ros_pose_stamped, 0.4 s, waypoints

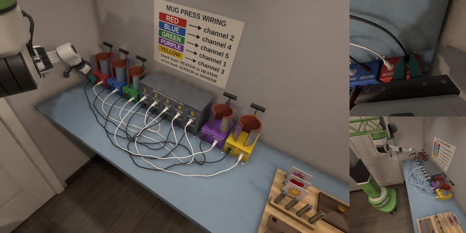R 825 489 47, 42 -1 -91, 0 100 -1, 14. Base. Camera 228 -443 736, 63 36 -69, 55 -83 8
pose: {position: {x: 0.8249, y: 0.4890, z: 0.0473}, orientation: {x: 0.000, y: 0.977, z: -0.004, w: 0.213}}
gripper: {position: 0.0137}
base: {forward: 0.0000, left: 0.0000, turn_left: 0.000}

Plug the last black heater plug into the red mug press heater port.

pose: {position: {x: 0.8343, y: 0.4886, z: 0.0469}, orientation: {x: -0.001, y: 0.976, z: 0.000, w: 0.217}}
gripper: {position: 0.0000}
base: {forward: -0.0001, left: 0.0006, turn_left: 0.000}
